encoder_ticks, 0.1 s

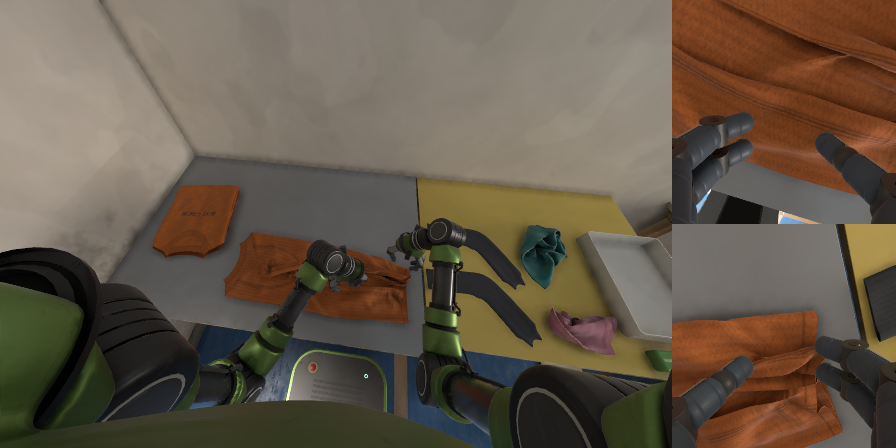R joints 2 3 108 37 -99 112, 487 -175 87, -1 -3 -100, -26 -97 3, 47, tips 0 -33 146, 12 32 147, -12 32 147. L joints -28 -9 120 26 -84 137, 376 13 87, -1 4 -100, 27 -96 -4, 47, tips 0 33 146, 12 -31 147, -12 -31 147. Torso joints 660. Base. Head 8 56. Camera 103 10 854, 55 8 -83, 14 -99 0
2073,2080,3272,2475,925,3327,47,0,-33,146,12,32,147,-12,32,147,1729,1950,3410,2348,1098,3606,47,0,33,146,12,-31,147,-12,-31,147,660,0,0,2048,2140,2685

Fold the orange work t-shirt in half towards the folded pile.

2048,2086,3266,2469,940,3345,47,0,-33,146,12,31,147,-12,32,147,1729,1950,3410,2348,1098,3606,48,0,33,146,12,-32,147,-12,-32,147,660,-3,-12,2048,2140,2685
